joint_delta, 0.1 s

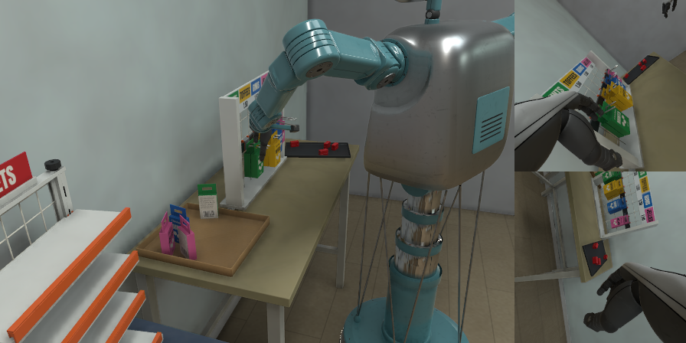R joints 40 101 -82 120 -38 -6 71, 358 -438 152, 44 -28 -85, 59 80 4, 24, tips 15 20 124, 15 74 126, 6 43 74. L joints 45 114 -78 130 13 7 58, 331 388 240, 29 -9 -95, -79 54 -29, 72, tips 15 -3 125, 24 -90 125, 6 -90 125. Torso joints 376. Base. Camera -626 1159 703, 72 -57 -40, -63 -78 -4

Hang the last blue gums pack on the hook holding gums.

R498500502500501500499500t501500500i500500500m500500500 L477529496431536551536501t500501500i499500500m500500500
